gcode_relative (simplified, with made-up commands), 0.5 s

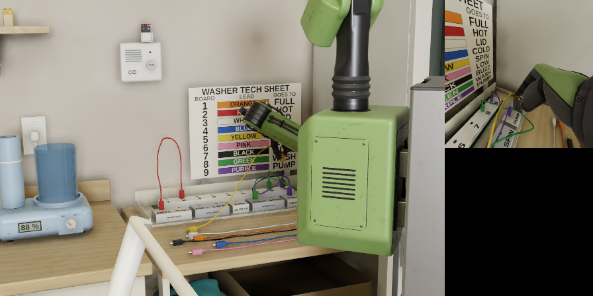R 412 -681 178, 21 -46 -86, -62 -75 24, 2, tips 12 32 125, 16 55 126, 7 44 67, -10 42 59. Base. Camera -189 1037 542, 42 -89 -19, -91 -42 -1

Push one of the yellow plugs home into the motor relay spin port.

G91 G1 X17.0 Y-5.5 Z-28.2 A3.2 B-14.5 C-11.5 S0.0
